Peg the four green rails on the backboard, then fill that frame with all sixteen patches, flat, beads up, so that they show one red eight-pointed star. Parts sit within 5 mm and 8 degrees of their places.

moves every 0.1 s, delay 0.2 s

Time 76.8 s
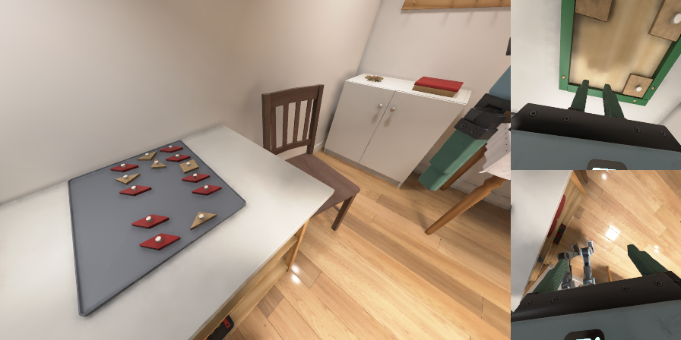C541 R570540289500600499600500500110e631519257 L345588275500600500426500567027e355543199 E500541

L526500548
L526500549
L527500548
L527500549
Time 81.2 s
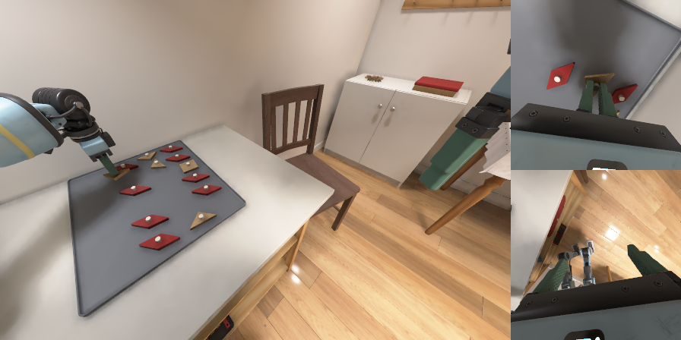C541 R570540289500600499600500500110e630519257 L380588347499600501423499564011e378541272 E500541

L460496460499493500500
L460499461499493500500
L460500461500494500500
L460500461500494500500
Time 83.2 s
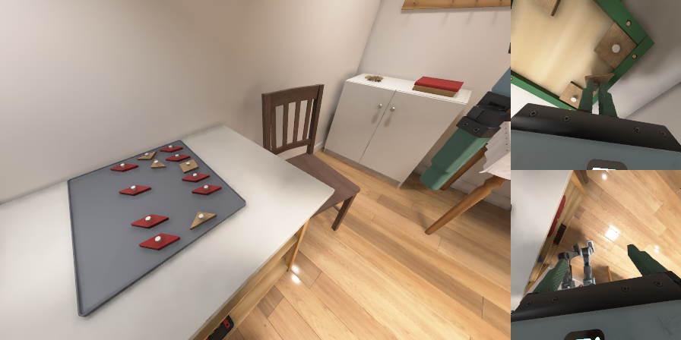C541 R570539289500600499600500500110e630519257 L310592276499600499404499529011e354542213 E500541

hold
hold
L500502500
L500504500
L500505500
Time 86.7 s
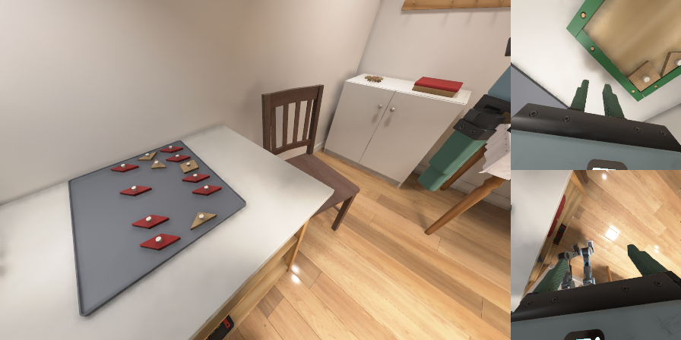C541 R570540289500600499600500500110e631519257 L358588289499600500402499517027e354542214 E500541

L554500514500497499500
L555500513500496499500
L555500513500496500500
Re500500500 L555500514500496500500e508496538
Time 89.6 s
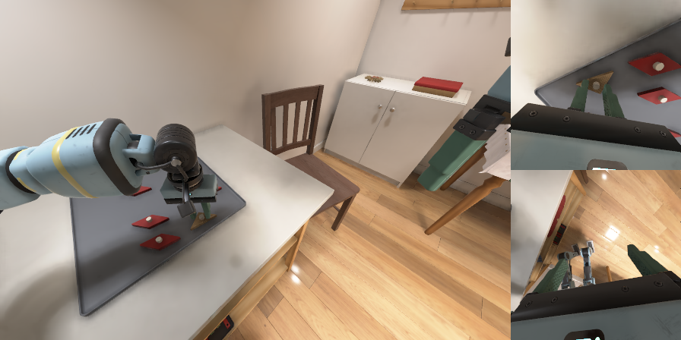C541 R570540289500600499600500500110e631519257 L463600317499600501400499494027e393544284 E500541

hold
hold
L500500500500500500473
hold
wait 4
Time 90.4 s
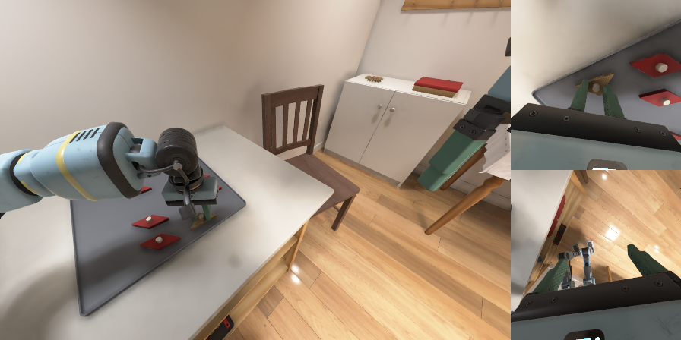C541 R570540289500600499600500500110e631519257 L463601317499600501400499494027e393544284 E500541

hold
hold
hold
hold
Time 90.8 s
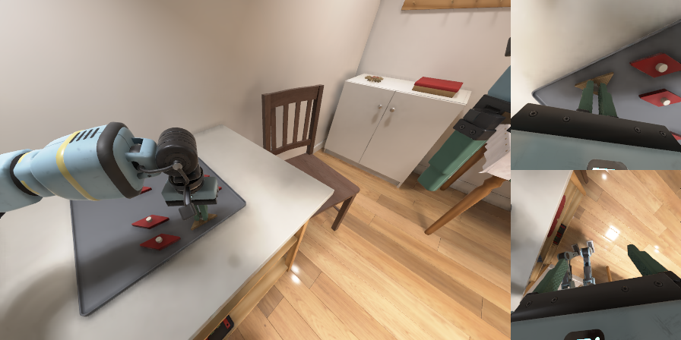C541 R570540289500600499600500500110e631519257 L463601317499600501400499494010e393544284 E500541

L499496500
L498490500
L491479497500502500500
L482471492500505500500
L470472486499508500500
L459478482499511500500
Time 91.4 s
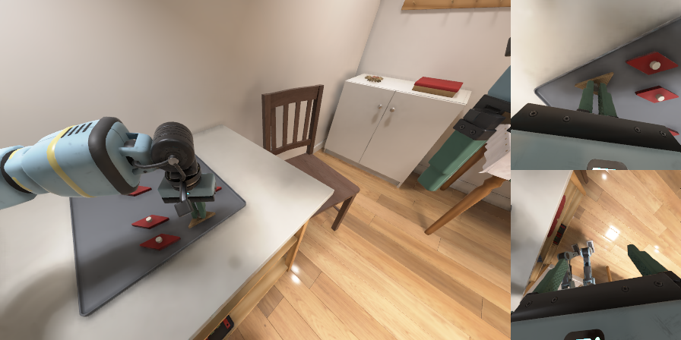C541 R570540289500600499600500500110e630519257 L459593315500600501400500497010e390541282 E500541

L453487479500512500500e461494465
L451495478500512500500e461498460
L449499478499513500500e464502457
L449500478499514500500e467503454
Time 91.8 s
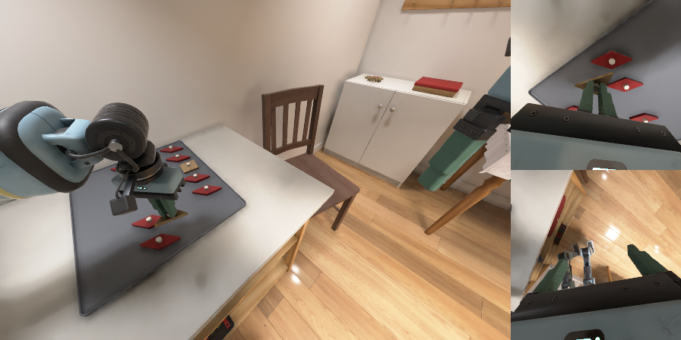C541 R570540289500600499600500500110e631519257 L443586308500600501401500512010e374538267 E501541

L449500478500513501500e470502451
L450500478500513501500e473504449
L450500478500513500500e478505448
L449500478499513500500e482505447
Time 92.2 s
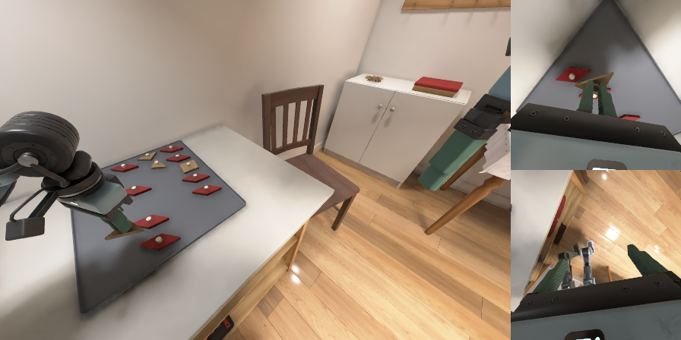C541 R570540289500600499600500500110e631520257 L421587298500600501405499531010e361540246 E501541

L450499479500513500500
L449500478500513500500
L449501478500513501500
L449501478500514501500
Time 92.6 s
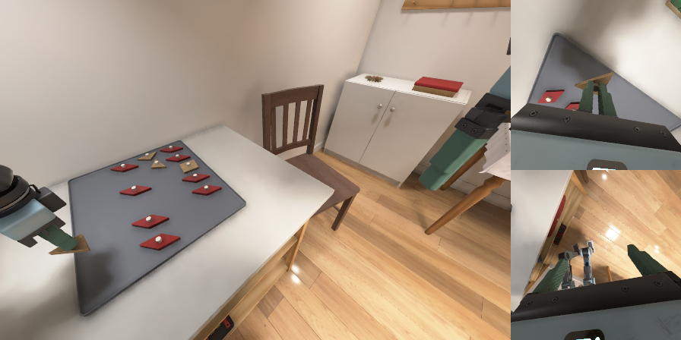C541 R570540289500600499600500500110e631519257 L400586288500600501413500549010e354542223 E500541

L450500478500514500500
L450500478500513500500e502504460
L450500478500513501500e504506465
L450500479500513501500
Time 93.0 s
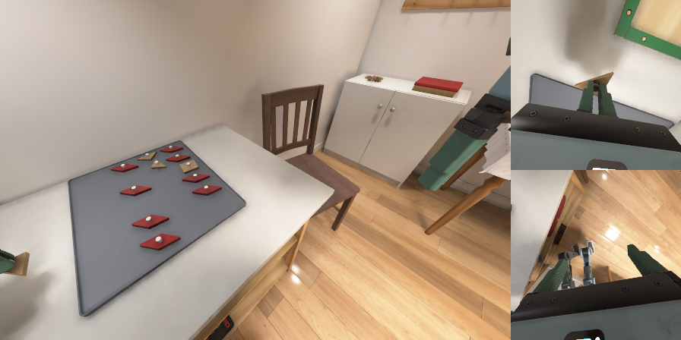C541 R570540289500600499600500500110e631519257 L375586277500600500425500567010e355543203 E500541

L449500478499514500500
L449500478500514500500
L450500478500513501500e505504480
L450500478500513501500e504504486
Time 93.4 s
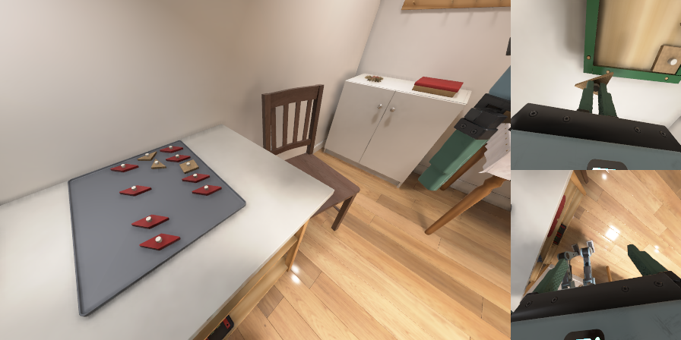C541 R570540289500600499600500500110e631519257 L356586269501600500438501579010e357544191 E500541

L449500478500514500500e503502490
L450501479500513500500e502499494
L452502480500512501500e501499497
L456505481500512501500e500499500
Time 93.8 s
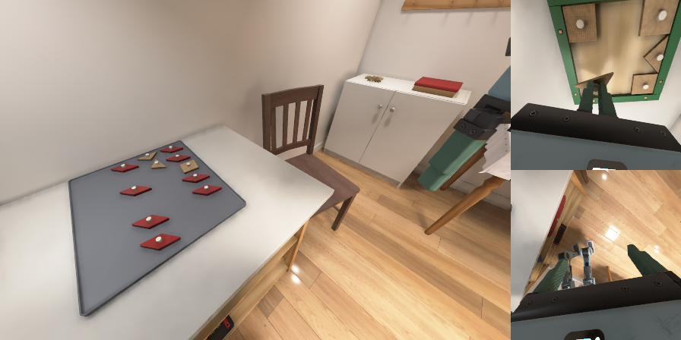C541 R570540289500600499600500500110e631519257 L332587258501600500456500590010e358545187 E500541

L463510484500510501500e499500502
L470514487500508501500
L479512492500506501500
L487509495500504501500
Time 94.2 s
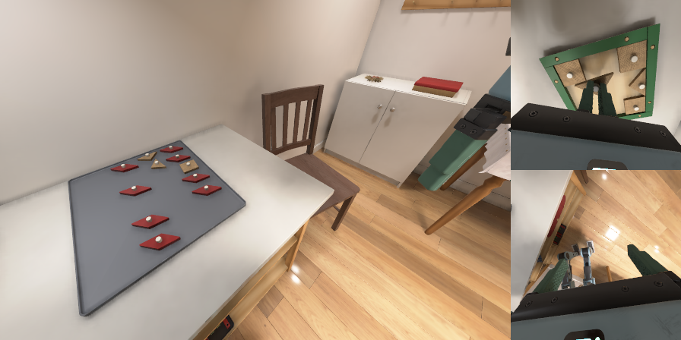C541 R570540289500600499600500500110e631519257 L317590251501600500469500595010e358545187 E500541

L493505498
L497503499500501500500
hold
hold
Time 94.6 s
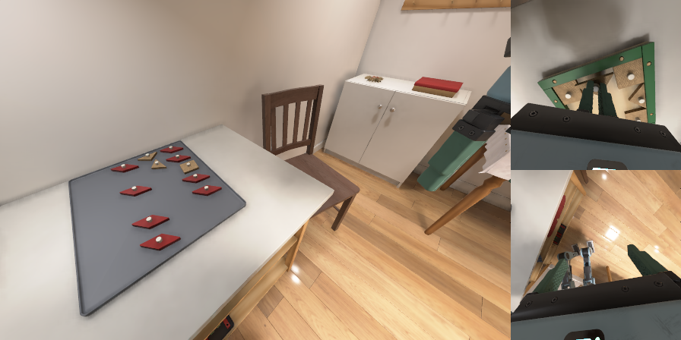C541 R570540289500600499600500500110e631519257 L311593249500600500474500596010e358545188 E500541

hold
L500501500
L500503500
L500505500
L500506500
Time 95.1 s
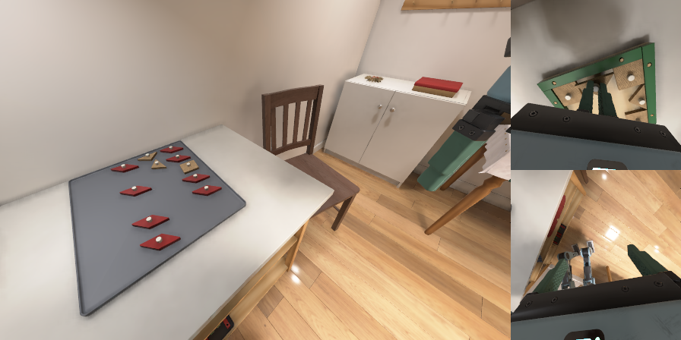C541 R570540289500600499600500500110e631519257 L311594249500600500474500597010e358545188 E500541

L500506500
L500506500
L500506500
L500505500
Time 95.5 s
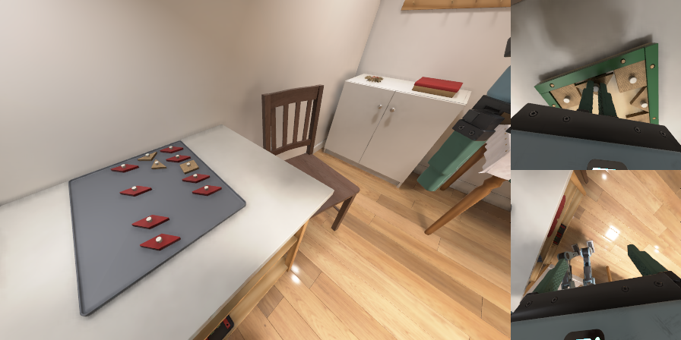C541 R570540289500600499600500500110e631519257 L311597249500600500474500597010e358545188 E500541

L500505499
L499504498
L499503499
hold
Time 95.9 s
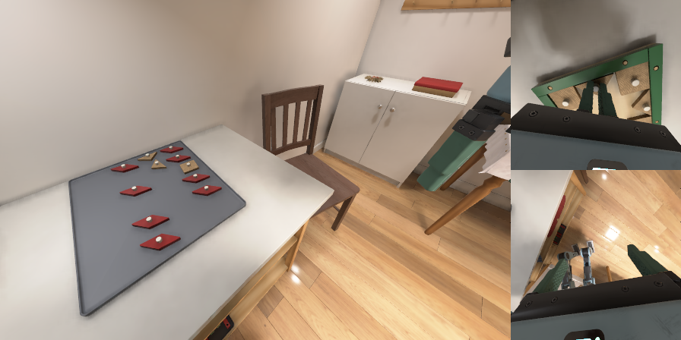C541 R570540289500600499600500500110e631519257 L311599248500600500474500597010e358545187 E500541

hold
L500501500500500500516
hold
hold
hold
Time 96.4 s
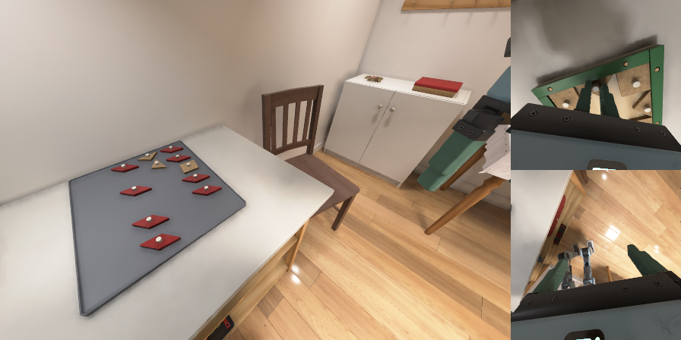C541 R570540289500600499600500500110e631519257 L311599248500600500474500597026e358545187 E500541

hold
L500496500
L502490502
L508480507e499502503
L515474515
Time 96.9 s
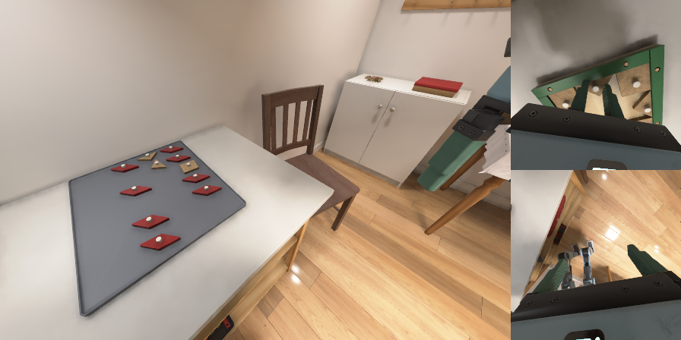C541 R570540289500600499600500500110e631519257 L311597248500600500474500596026e358545187 E500541

L525478526500499500500
L533487534
L537495538499498500500
L538499538
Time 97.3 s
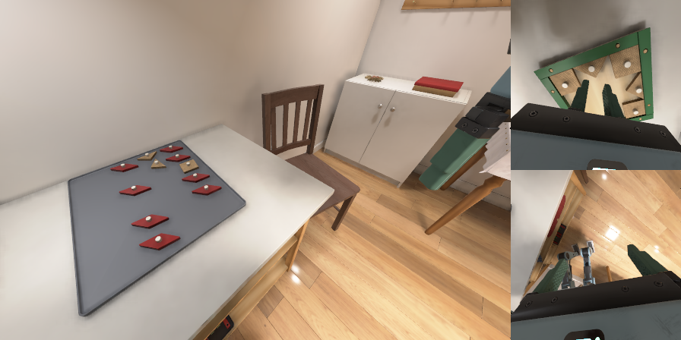C541 R570539289500600499600500500110e630519257 L319588257500600500473500596026e357544191 E500541

L539500539500498499500
L539500539
L539500540501499500500
L539500540500498500500
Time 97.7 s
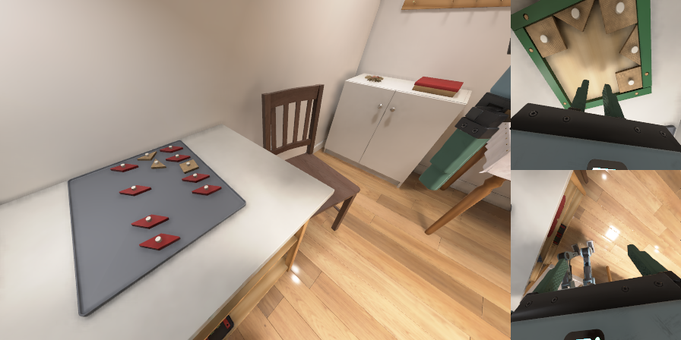C541 R570540289500600499600500500110e630519257 L338588275500600499470501595026e355542201 E500541

L539500539500498500500
L538500539500498500500
L538500539
L539500539500499500500
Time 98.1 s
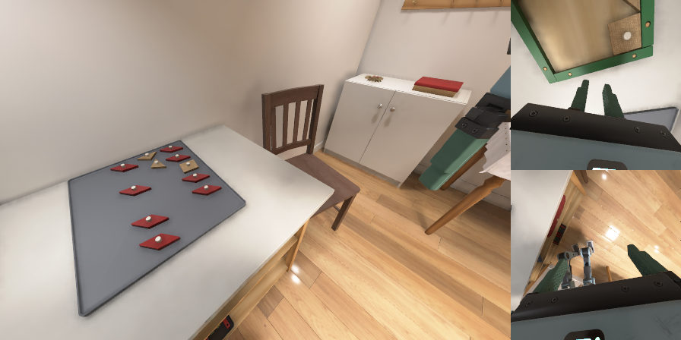C541 R570540289500600499600500500110e630519257 L352588290500600500468500595026e354542216 E500541

L539500539500498500500e506497542
L538500539e509495543
L538500540501498500500e512495543
L539500540
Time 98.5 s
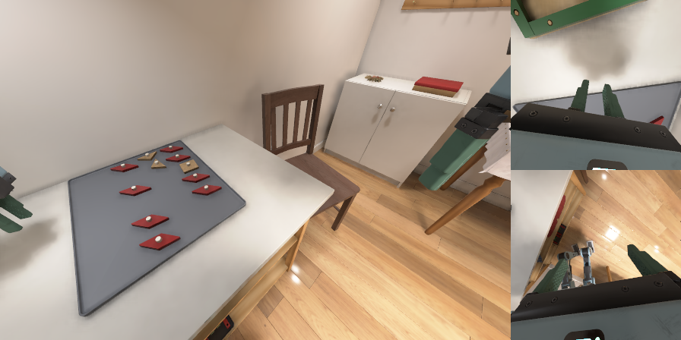C541 R570540289500600499600500500110e631519257 L371589310500600499465501594026e357542235 E500541

L539499539501499500500
L539501539500498500500
L536505537
L533510534501499500500
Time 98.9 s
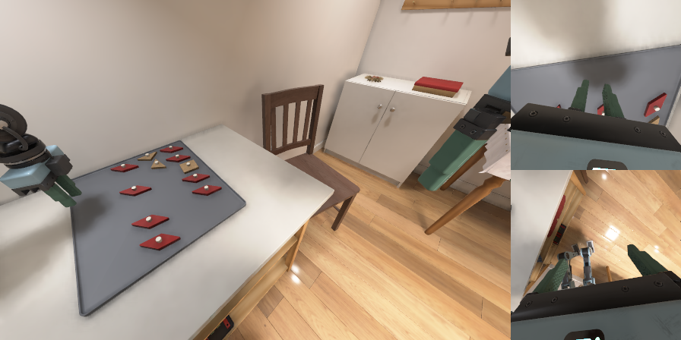C541 R570540289500600499600500500110e631519257 L388588327499600500463500593026e365541254 E500541

L528515528501499500500
L522517522
L516514516500499500500
L510510510
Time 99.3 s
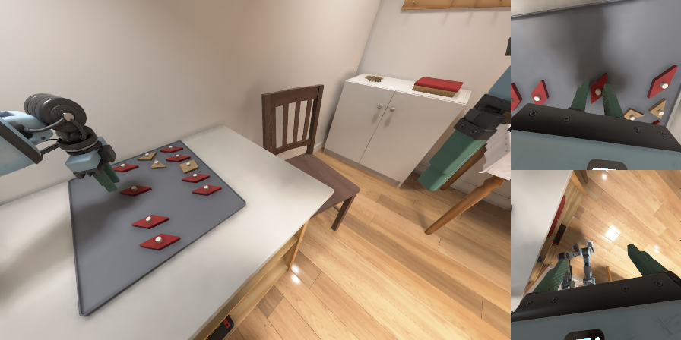C541 R570540289500600499600500500110e630519257 L400594340499600500461500592026e374543267 E500541

L505505505
L501503502
hold
L500500500
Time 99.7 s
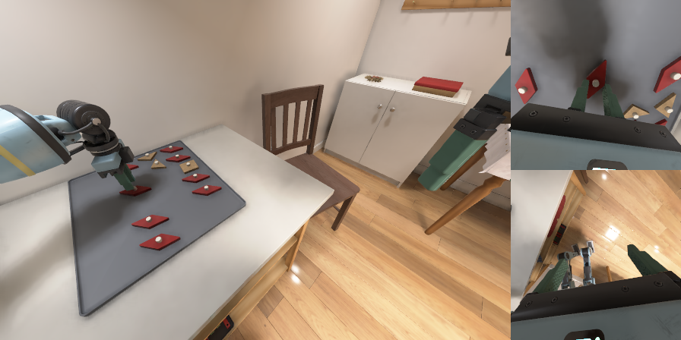C541 R570540289500600499600500500110e630519257 L402597342499600500461500592026e376544270 E500541

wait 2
L500500500
L500503500
L501506500
L501509500
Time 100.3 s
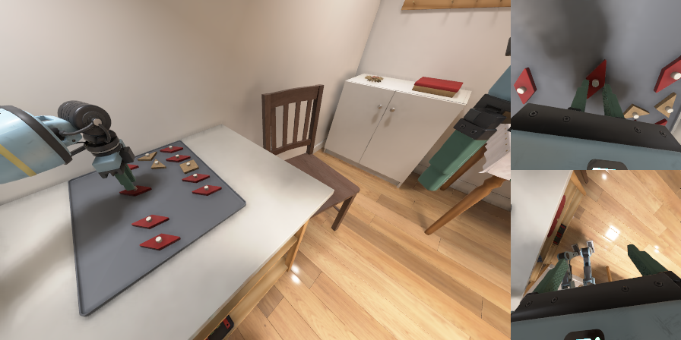C541 R570540289500600499600500500110e631519257 L402597343499600500461500592026e376544270 E500541

L500510500
L500508500
L500504500
hold
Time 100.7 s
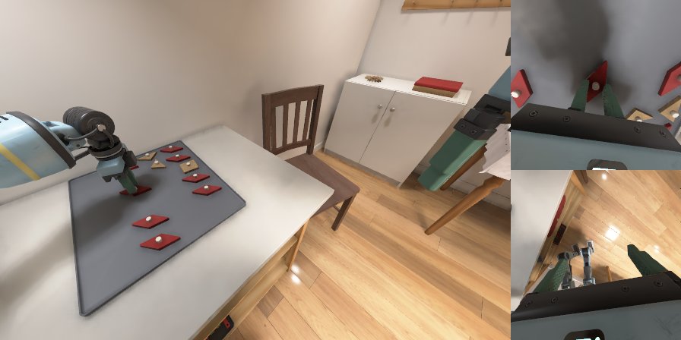C541 R570540289500600499600500500110e631519257 L403601343499600500461500592026e376545270 E500541

hold
L500500500500500500474
hold
hold
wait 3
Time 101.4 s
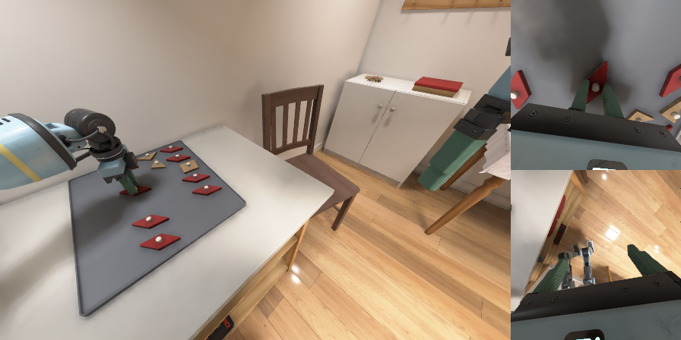C541 R570540289500600499600500500110e631519257 L403601343499600500461500592011e376546270 E500541

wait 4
L500496500
L499490499e498493497
L493480494500501500500e494489494
Re500498498 L485472488500503500500e489488486
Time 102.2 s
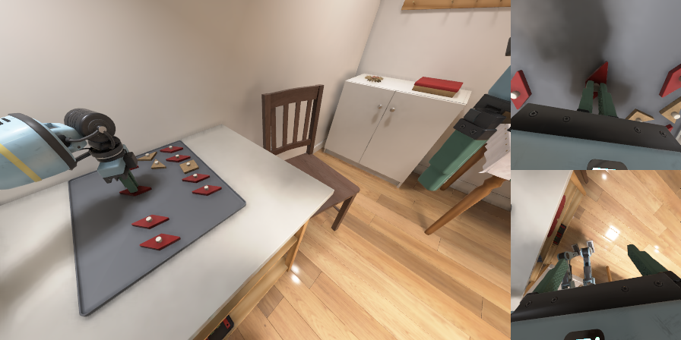C541 R570540289500600499600500500110e631519257 L403599342499600500461500592011e376544270 E500541

L475472479500505500500
L467476472500506499500
L461487468499507500500
L459494467500507500500
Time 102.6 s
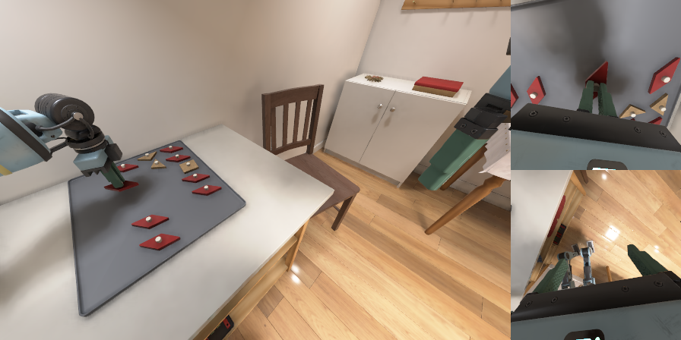C541 R570540289500600499600500500110e631519257 L395589336499600500466499594011e369540261 E500541

L458499466500507500500
L457500465500508500500
L457500465499508500500
L458500466499507500500
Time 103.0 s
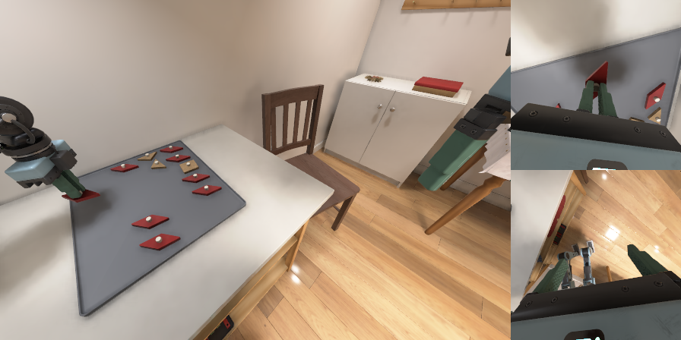C541 R570540289500600499600500500110e631519257 L375587319500600500478499597011e360541244 E500541

L459501466500507500500
L458501465500508500500
L458500465500508501500
L458499466500507501500
